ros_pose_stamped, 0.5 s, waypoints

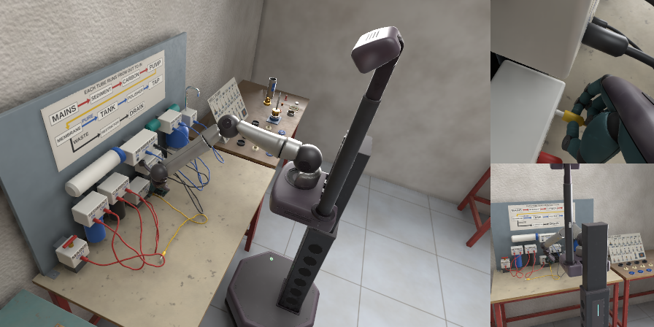R 701 151 47, 35 31 -88, -4 -94 -34, 0, tips 17 38 104, 18 59 107, 7 45 62, -10 43 56, -22 42 51. Base. Camera 44 1063 1161, 19 -76 -62, -93 -35 14
pose: {position: {x: 0.7007, y: 0.1506, z: 0.0473}, orientation: {x: -0.969, y: 0.050, z: -0.173, w: 0.167}}
gripper: {position: 0.0000}
thumb: {thumb_x: 0.0171, thumb_y: 0.0378, thumb_z: 0.1042}
index: {index_x: 0.0183, index_y: 0.0590, index_z: 0.1067}
middle: {middle_x: 0.0066, middle_y: 0.0447, middle_z: 0.0623}
ring: {ring_x: -0.0104, ring_y: 0.0431, ring_z: 0.0559}
little: {little_x: -0.0222, little_y: 0.0418, little_z: 0.0508}
base: {forward: 0.0000, left: 0.0000, turn_left: 0.000}

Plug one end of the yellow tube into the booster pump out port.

pose: {position: {x: 0.7202, y: 0.1504, z: 0.0517}, orientation: {x: -0.969, y: 0.050, z: -0.174, w: 0.167}}
gripper: {position: 0.0005}
thumb: {thumb_x: 0.0230, thumb_y: 0.0650, thumb_z: 0.0833}
index: {index_x: 0.0265, index_y: 0.0291, index_z: 0.0811}
middle: {middle_x: 0.0066, middle_y: 0.0447, middle_z: 0.0624}
ring: {ring_x: -0.0105, ring_y: 0.0430, ring_z: 0.0555}
little: {little_x: -0.0218, little_y: 0.0418, little_z: 0.0510}
base: {forward: -0.0002, left: -0.0001, turn_left: 0.000}
